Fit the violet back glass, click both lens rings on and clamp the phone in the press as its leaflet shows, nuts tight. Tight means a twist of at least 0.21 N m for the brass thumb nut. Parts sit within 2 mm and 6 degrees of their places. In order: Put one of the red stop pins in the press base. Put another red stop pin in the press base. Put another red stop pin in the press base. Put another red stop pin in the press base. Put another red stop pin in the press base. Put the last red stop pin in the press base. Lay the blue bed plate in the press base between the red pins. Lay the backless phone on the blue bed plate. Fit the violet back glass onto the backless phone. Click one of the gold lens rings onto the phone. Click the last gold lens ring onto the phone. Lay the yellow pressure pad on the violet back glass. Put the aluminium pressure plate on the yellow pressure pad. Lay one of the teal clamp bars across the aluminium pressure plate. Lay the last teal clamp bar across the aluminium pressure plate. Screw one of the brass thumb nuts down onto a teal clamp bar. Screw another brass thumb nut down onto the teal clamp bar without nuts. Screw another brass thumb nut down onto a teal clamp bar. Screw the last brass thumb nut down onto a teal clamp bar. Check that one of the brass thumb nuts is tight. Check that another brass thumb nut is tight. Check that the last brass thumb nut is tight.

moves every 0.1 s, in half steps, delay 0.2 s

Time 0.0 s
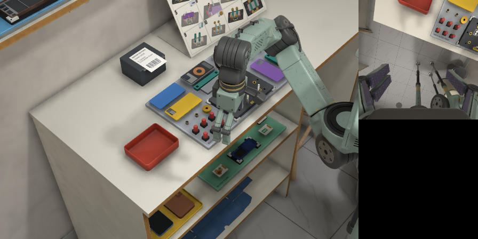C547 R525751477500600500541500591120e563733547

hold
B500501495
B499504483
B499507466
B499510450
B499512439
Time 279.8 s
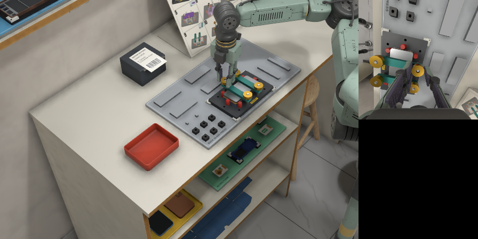C547 R526785560500600500429500570028e616731572

R500500500500626500500e501504502
R500500500500624500500e498500501
R500500500500624500500
R499500498502626499500e497498499
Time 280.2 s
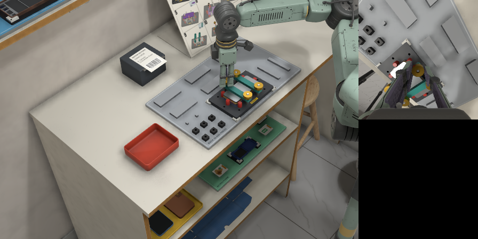C547 R526785560500600500510500600028e616732572

R499500498502624499500
R498500501500626500500e499508503
R500500500501622502500e501504502
R498500501502622499500e499506503
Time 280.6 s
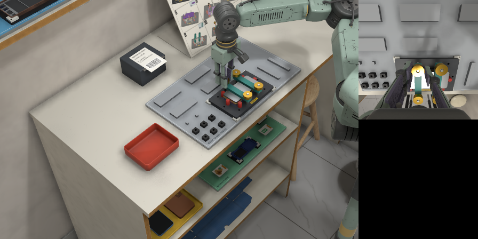C547 R526785560500600500584500554027e616731572

R498500501500624500500
R498500501501624502500e500502500
R498500501503626501500
R498500501502626499500
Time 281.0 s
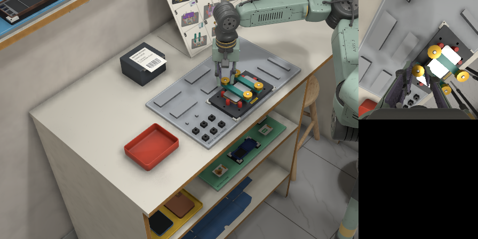C547 R526785560500600500595500469027e616731572

R500500500500618500500
R500500500501574502500
hold
hold
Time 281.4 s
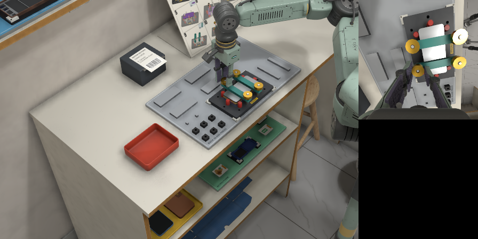C547 R526785560500600500547500412027e616727570

hold
R501500502500450500510e498512505
R501500502500400500507
R500500500500380500500e497540517
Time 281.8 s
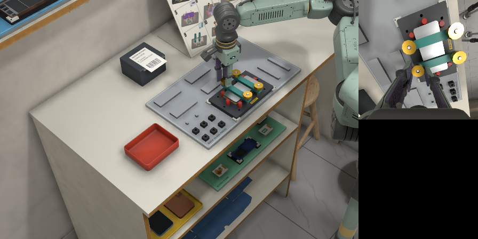C547 R526785560500600500556500417029e616727570

R500502500500378500500
R500502500500374500500e493540514
R498502501500374500500
R500500500502376499500e491536510
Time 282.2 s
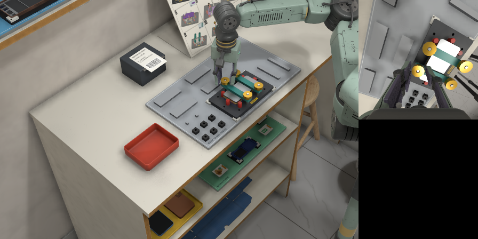C547 R526786560500600500600500491035e615736573

R500500500500376500500e494520505
R500500500500378500500e500500500
R498500501500378500500e498504501
R500500500500376500500e499494498
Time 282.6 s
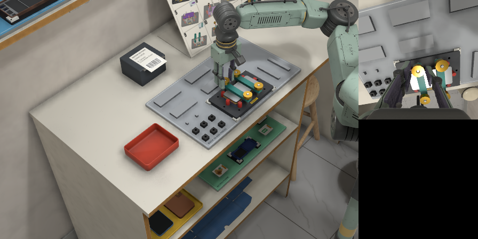C547 R526786560500600500569500572035e614741575

R500500500500376500500e500500500
R500498500500374500500e496506502
R500500500500374500500e497498499
R498502501500374500500e500500500
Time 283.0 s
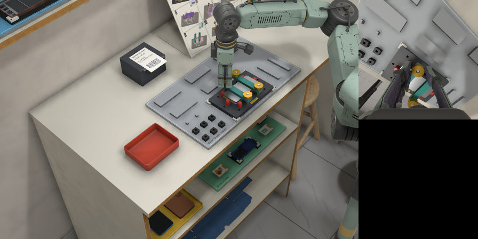C547 R526785560500600500488500599035e614741575

R500500500500376500500e502496499
R500500500500376500500e500500500
R500500500500374500500e496508502
R499500498500374500500e497496499
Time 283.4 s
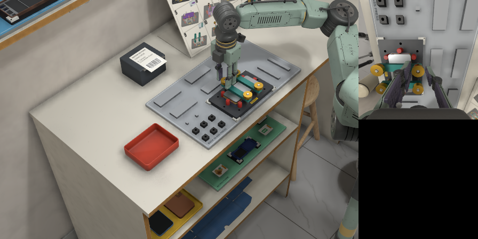C547 R526786560500600500415500552035e614741575

R499500498500376500500e500498500
R500498500500378500500e500500500
R500500500500376500500e500500500
R500500500500374500500e498504501
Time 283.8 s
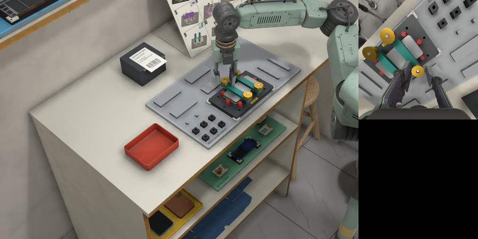C547 R526785560500600500406500466035e614741575

R500500500500392500487e501490497
R500502500500474500500e508472492
R500500500500564500500e508458488
R502500499500614500500e507456486
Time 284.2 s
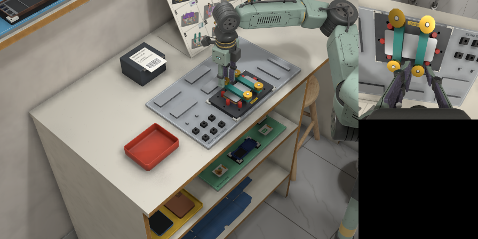C547 R526786560500600500444500417028e614739574

R502500499500624500500
R500500500500624500500e504484494
R499500498500624500500
R499500498500626500500e501494497
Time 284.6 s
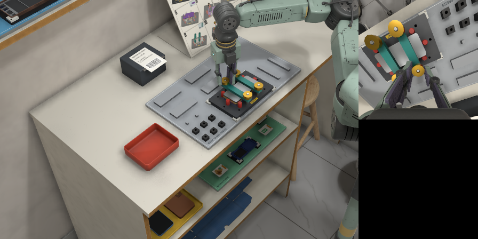C547 R526786560500600500401500487027e615732572

R499500498500626500500e500500500
R499500498500626500500e499504503
R497500499501624502500e501502502
R497500499501624502500e500500500
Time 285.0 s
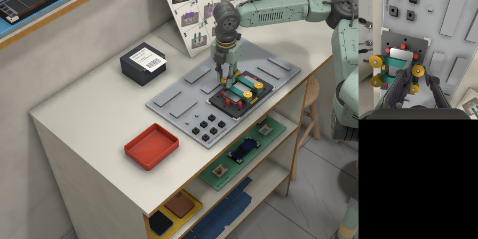C547 R526786560500600500421500562027e616731572

R498500501501624502500e500502500
R498500501501626502500
R498500501501624502500e498502501
R498500501502622499500
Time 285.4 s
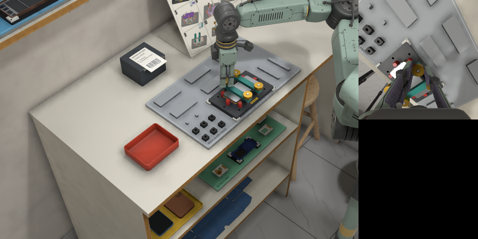C547 R527786560500600500511500599027e616731572

R498500501502622499500e496504502
R498500501503622501500
R498500501503624501500e499508503
R499500503503624501500
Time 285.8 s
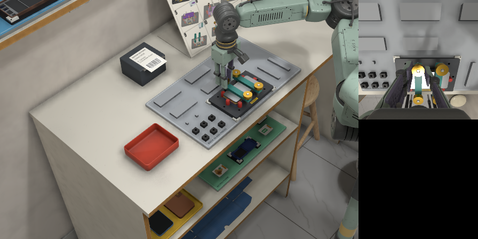C547 R526786560500600500584500554027e616731572

R499500503502622499500e496504502
R499500503502624499500
R501500502502626499500e499506503
R501500502502626499500
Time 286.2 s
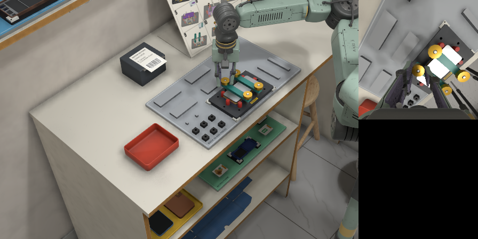C547 R526786560500600500598500480027e615731572

R501500502502618499500
R501500502502576499500
R503500501502530499500
hold
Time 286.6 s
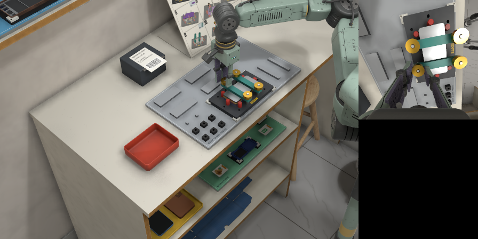C547 R526786560500600500547500412027e615729571

hold
R503500501500450500510
R503500501500400500508e497534512
R501500502500376500500
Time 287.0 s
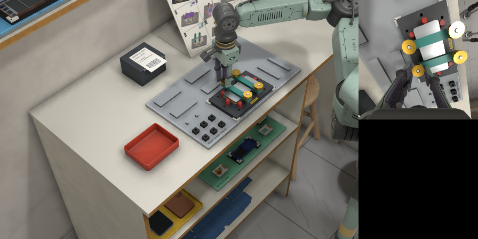C547 R526786560500600500556499417028e615730571

R500500500500376500500e492536512
R500500500500376500500
R500500500500376500500e493532510
R500500500500374500500e495516504
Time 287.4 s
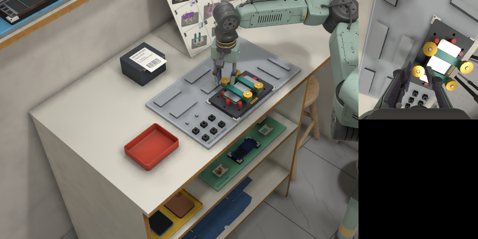C547 R526786560500600500598500479035e615737574

R500500500502374499500e496500500
R500500500500378500500e496508502
R498502501500376500500e500500500
R498502501500374500500e500500500
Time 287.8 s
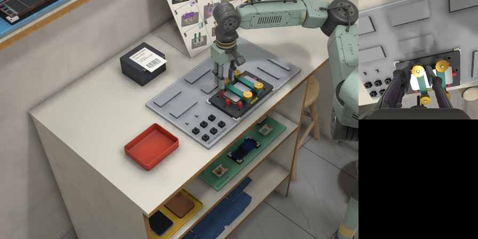C547 R526786560500600500570500572035e614741575

R500500500500374500500e496500500
R500500500499376498500e497496499
R500500500500376500500e498504501
R500500500500376500500e502496499
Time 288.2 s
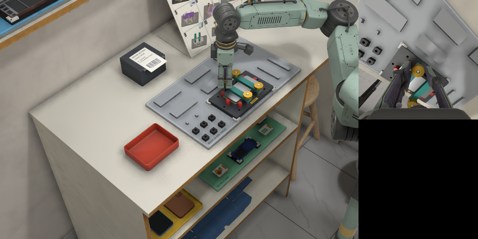C547 R526786560500600500487500599035e614741575

R500500500500376500500e500500500
R498498501500374500500e498504501
R499500498500376500500e500500500
R500500500500378500500e500500500
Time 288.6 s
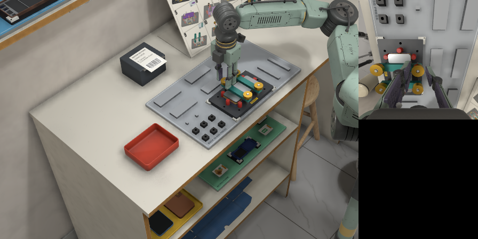C547 R526786560500600500420500560035e614741575

R500500500500378500500e502496499
R500500500500376500500e497498499
R500500500500376500500e496508502
R502500499499374498500e502496499
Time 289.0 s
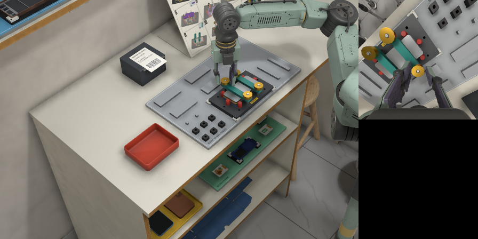C547 R526786560500600500406500466035e614741575

R500500500499394498487e499492498
R500498500500476500500
R499502498501566502500e506480495
R500502500500614500500e509464490
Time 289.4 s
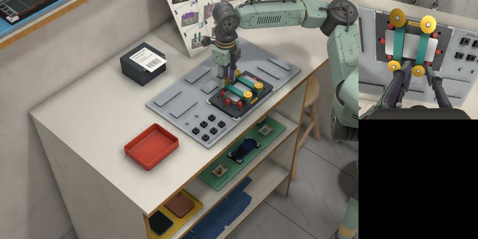C547 R526786560500600500444500417031e614741575

R500502500500624500500
R501502502500626500500e507460486
R501502502500624500493e505474491
R501502502500624500504e503490497
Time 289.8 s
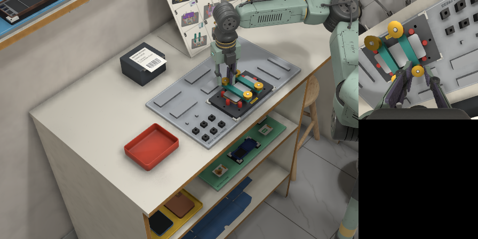C547 R526786560500600500401500488028e615733572

R500502500500624500500
R500502500502626499500e502498499
R500502500502624499500e498502501
R500502500500624500500e499508503
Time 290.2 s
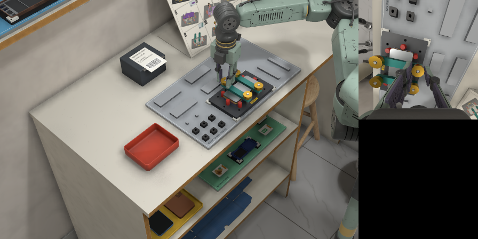C547 R526786560500600500428500570027e616731572

R500502500500622500500e500502500
R500502500500626500500e501506502
R500502500500626500500
R500502500500624500500e501502502
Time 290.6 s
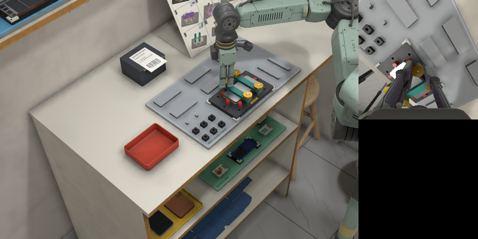C547 R526786560500600500511500599027e615732572

R500502500502624499500
R500502500502624499500e499508503
R500502500502626499500
R499502498502622499500e499508503
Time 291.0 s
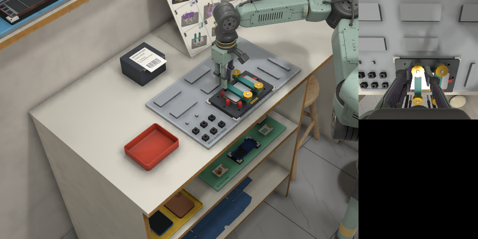C547 R526786560500600500584500554027e616731572

R499502498502622499500
R500502500500626500500e499504503
R500502500500626500500
R498502501502624499500
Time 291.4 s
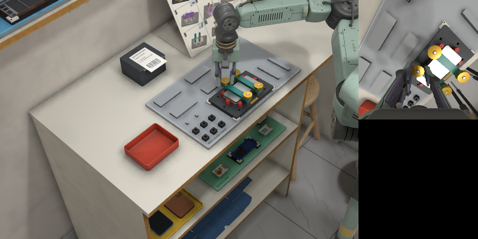C547 R526786560500600500595500469027e616731572

R498502501502614499500
R498502501502576499500
hold
hold
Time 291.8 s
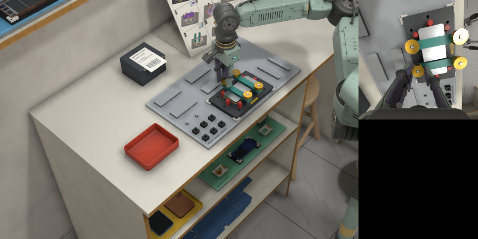C547 R526786560500600500550499413027e616727570

R500500500500500500500
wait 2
R500500500500454500510
R500500500500406500508e498536514
R498502501500384500500
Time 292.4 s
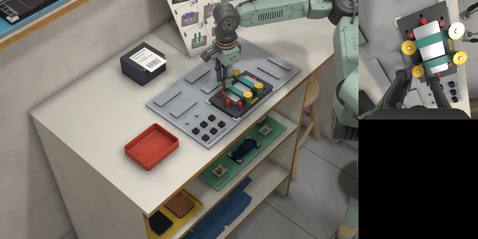C547 R526786560501600500547499412027e616728570

R501502502500384500500e495538513
R500500500500384500500
R500500500500386500500e496534511
R498500501500384500500
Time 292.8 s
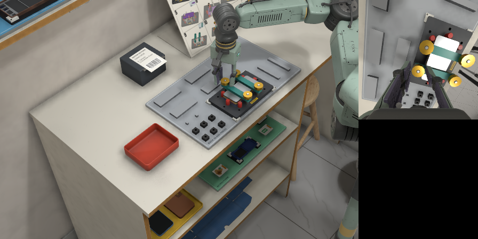C547 R526786560500600500597500474036e615736573

R500500500499386498500e492528508
R500500500499386498500e498500501
R500500500500384500500e502496499
R500500500500384500500
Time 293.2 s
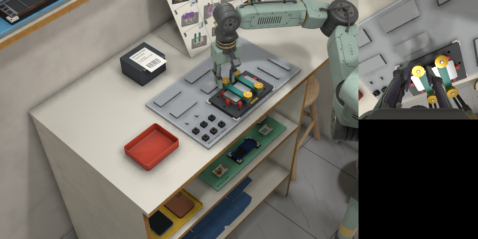C547 R526786560500600500584500555036e614741575

R500502500500386500500e500502500
R498500501500386500500e501490497
R500498500500384500500e500500500
R500500500500382500500e499494498
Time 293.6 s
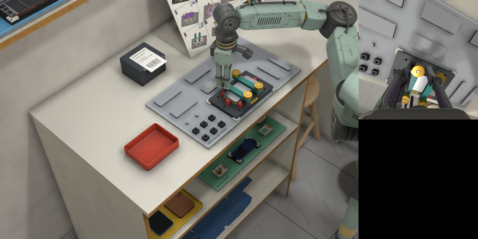C547 R526786560500600500516500599036e614741575

R498502501500384500500e500500500
R500500500500384500500e502496499
R500500500500382500500e500500500
R500500500500386500500e496508502
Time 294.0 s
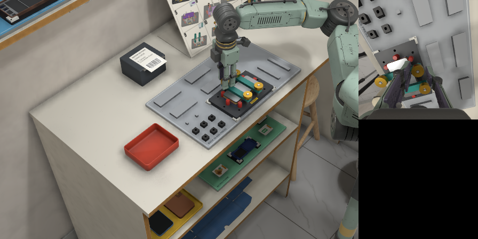C547 R526786560500600500437500577036e614741575

R499500498500386500500e498504501
R499500498500384500500e502496499
R500498500500398500486
R500500500500476500500e500500500
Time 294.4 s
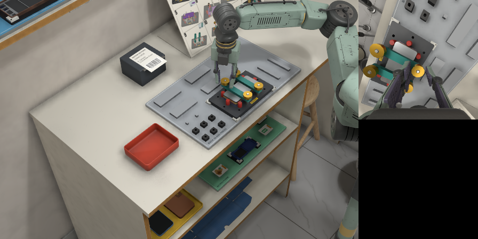C547 R526786560500600500401500516036e614742575

R500502500500562500500e504478494
R500500500500608500500
R499500498500616500500e504464489
R499500498500618500500
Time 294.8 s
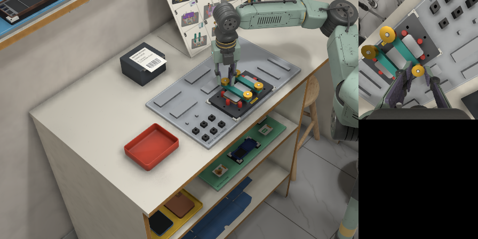C547 R526786560500600500400500505028e614739574

R499500498500616500500e505460487
R499500498500618500500
R497500499500618500500e500488496
R497500499500618500500e498502501
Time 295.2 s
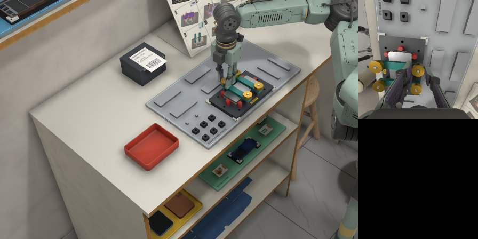C547 R526786560500600500437500578027e616731572

R498500501501614502500e497510503
R498500501501614502500
R498500501501618502500e498504501
R498500501503618501500
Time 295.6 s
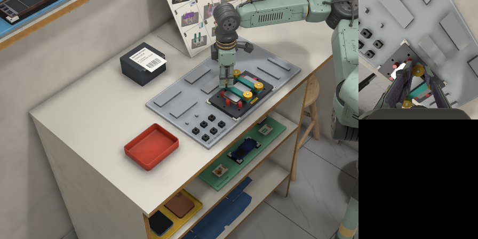C547 R527786560500600500515500599027e616732572

R498500501503618501500e498500501
R498500501503616501500e500500500
R499500503500616500500
R499500503500616500500e500500500
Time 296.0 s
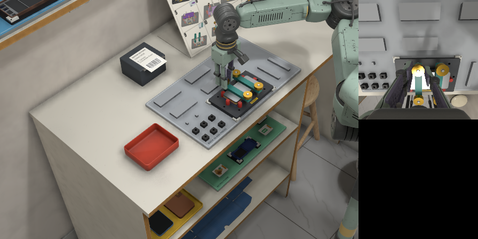C547 R526786560500600500584500554027e616732572

R499500503502618499500
R499500503502616499500e499504503
R501500502502618499500
R501500502502616499500
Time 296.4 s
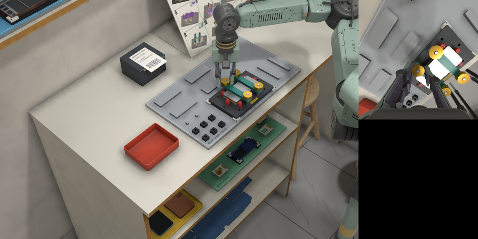C547 R526786560500600500596500473027e615731572

R501500502502610499500
R501500502502572499500
hold
hold
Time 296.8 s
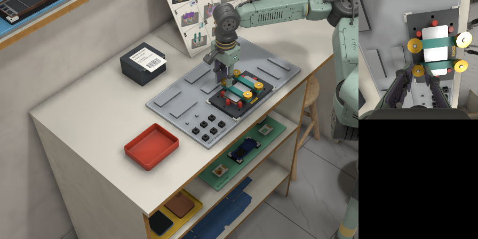C547 R526786560500600499550500413027e616727570

hold
R503502501502454499510
R503502501500408500508e499530512
R503502501500388500500
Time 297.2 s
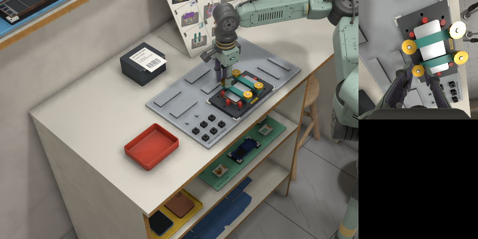C547 R526786560500600500548500412027e616728571

R501502502500384500500
R501502502500384500500e494534511
R502502504500384500500
R501500502500382500500
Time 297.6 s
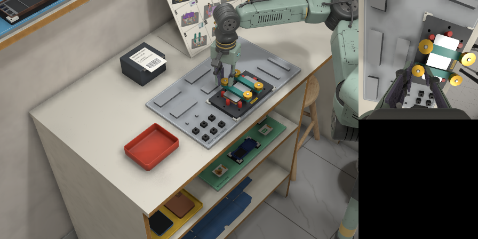C547 R526786560500600500596500471027e615736573

R498500501500386500500e493534510
R498500501500386500500e496506502
R500500500502384499500e499494498
R500498500500386500500
